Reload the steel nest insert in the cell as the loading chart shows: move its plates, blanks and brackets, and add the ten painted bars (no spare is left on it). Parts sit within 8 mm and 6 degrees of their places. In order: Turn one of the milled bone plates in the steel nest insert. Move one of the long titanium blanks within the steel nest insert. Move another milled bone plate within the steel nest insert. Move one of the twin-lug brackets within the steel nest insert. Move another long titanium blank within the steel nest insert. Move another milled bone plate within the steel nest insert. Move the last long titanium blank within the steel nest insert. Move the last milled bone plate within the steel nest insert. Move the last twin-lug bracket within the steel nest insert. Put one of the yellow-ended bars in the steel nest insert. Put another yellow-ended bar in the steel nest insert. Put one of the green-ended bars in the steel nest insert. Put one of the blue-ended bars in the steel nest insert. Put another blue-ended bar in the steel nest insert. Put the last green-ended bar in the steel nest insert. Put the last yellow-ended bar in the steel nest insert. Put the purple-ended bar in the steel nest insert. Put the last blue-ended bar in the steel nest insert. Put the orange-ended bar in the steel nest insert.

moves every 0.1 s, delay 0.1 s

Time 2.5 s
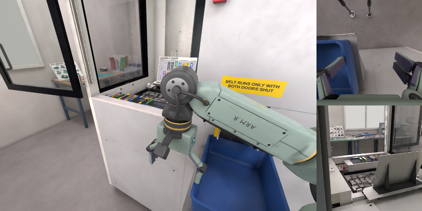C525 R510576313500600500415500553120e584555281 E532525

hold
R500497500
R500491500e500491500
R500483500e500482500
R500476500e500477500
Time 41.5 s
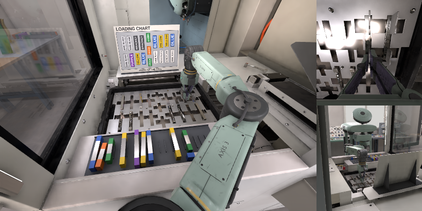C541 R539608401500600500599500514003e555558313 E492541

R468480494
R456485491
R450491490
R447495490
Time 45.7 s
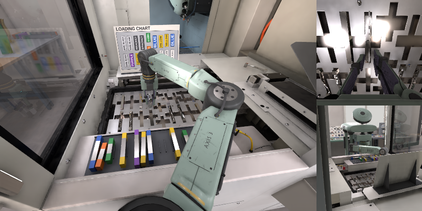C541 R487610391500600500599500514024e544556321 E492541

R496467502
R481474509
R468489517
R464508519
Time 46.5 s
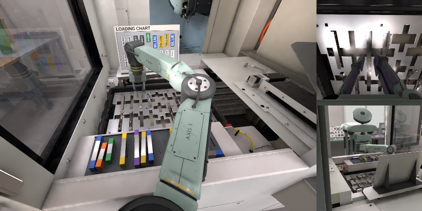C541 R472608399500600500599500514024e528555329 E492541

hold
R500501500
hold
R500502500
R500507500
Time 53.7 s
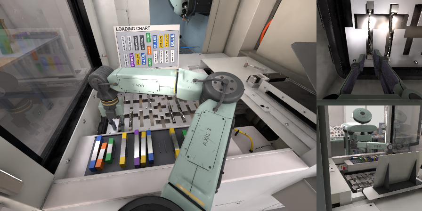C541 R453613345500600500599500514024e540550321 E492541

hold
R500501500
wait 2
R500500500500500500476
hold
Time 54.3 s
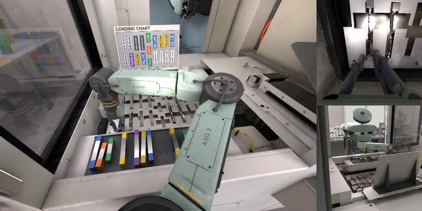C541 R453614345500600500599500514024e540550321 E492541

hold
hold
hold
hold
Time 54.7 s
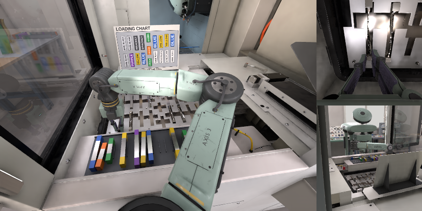C541 R453614345500600500599500514014e540550321 E492541

R500494500
R500485500
R507475502
R520468504
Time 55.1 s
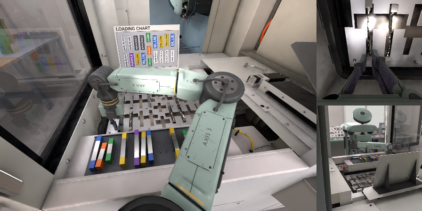C541 R453610345500600500599500514014e541548320 E492541

R535468506
R547477508
R553485509
R556491509e534508472
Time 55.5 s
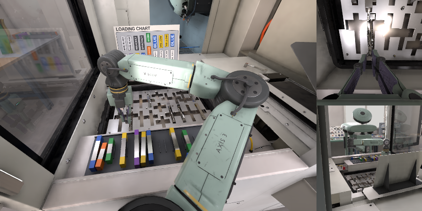C541 R469598348500600500599500514014e554546309 E492541

R555496509e531510473
R556498510e528510473
R556500510
R556503510
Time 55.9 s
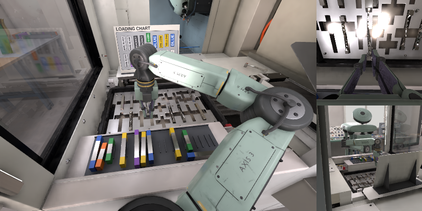C541 R496596352499600500599501514014e566550297 E492541

R556505510
R556506510
R556508509
R556510509
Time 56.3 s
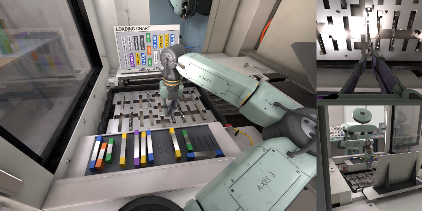C541 R520599356499600500599501514014e575555286 E492541

R554513510e510498477
R550515509e508497480
R540516507
R527517505
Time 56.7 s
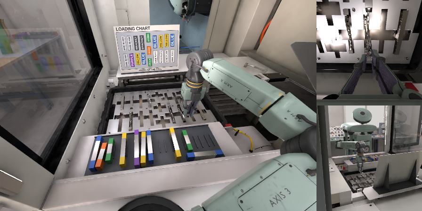C541 R540605360499600500599501514014e578557279 E492541

R515514503
R505506501
hold
hold
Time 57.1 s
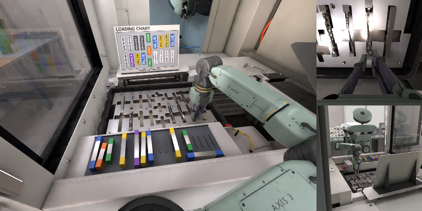C541 R544609361500600500599500514014e579559278 E492541

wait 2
R499501500500501500500
R500503499
R500505499500501500500
R500505500
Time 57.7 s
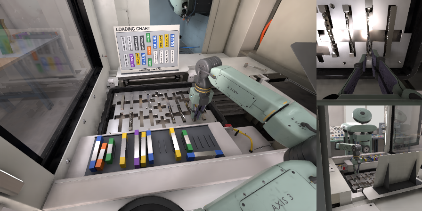C541 R544610360500600500599500513014e579559278 E492541

R500506500
R500506500
R500506500
R500505500
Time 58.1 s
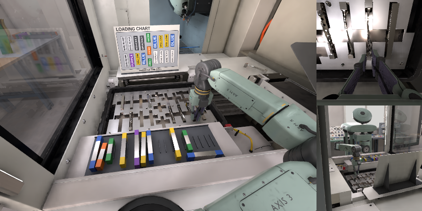C541 R544612360500600500599500513014e580560278 E492541

R500506500
R500504500
R500502500
hold
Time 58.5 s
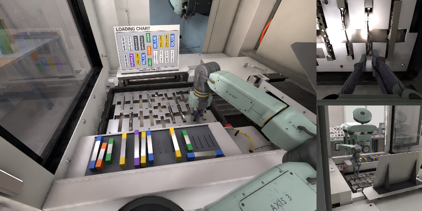C541 R544614360500600500599500513014e580561278 E492541

hold
R500501500500500500514
R500501500500500500510
hold
hold
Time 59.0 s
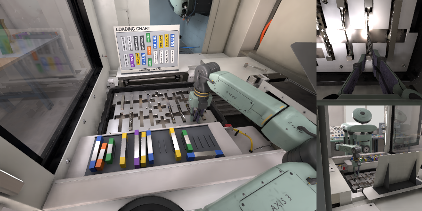C541 R544614360500600500599500513024e580561278 E492541

R500500500
hold
R500496500
R500488501
R505481507
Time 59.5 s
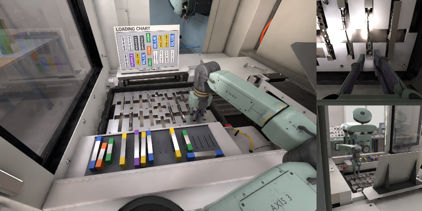C541 R544612361500600500599500513024e580560278 E492541

R513479518
R519484527
R523493532500499500500
R520503529
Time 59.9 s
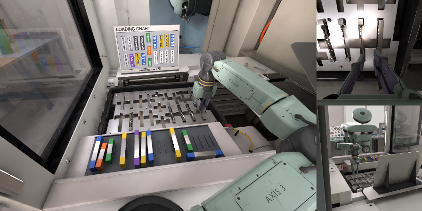C541 R551605371500600500599500513024e576558285 E492541

R514509521
R507509510
R503505504
hold
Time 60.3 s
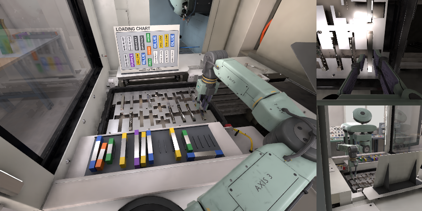C541 R555608377500600500599500514024e574559289 E492541

hold
hold
R500504498
R501507497
R501510498
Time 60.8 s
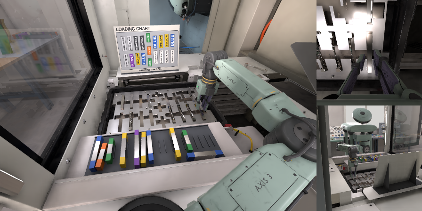C541 R556610376500600500599500514024e575560288 E492541

R500510499
R499509500
R500507500
hold
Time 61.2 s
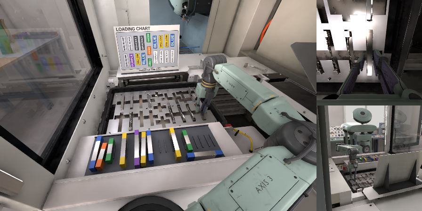C541 R555613376500600500599500514024e575562288 E492541

hold
hold
R500500500500500500476
hold
hold
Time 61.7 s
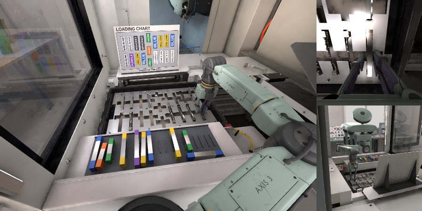C541 R555614376500600500599500514022e575562288 E492541

hold
hold
hold
R500494500
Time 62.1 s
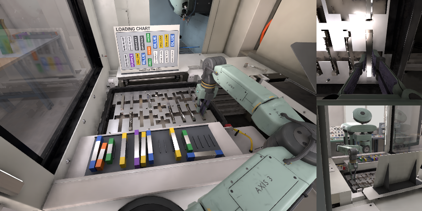C541 R556614376500600500599500514014e575562288 E492541

R500485500
R492475499
R478469496
R462472494
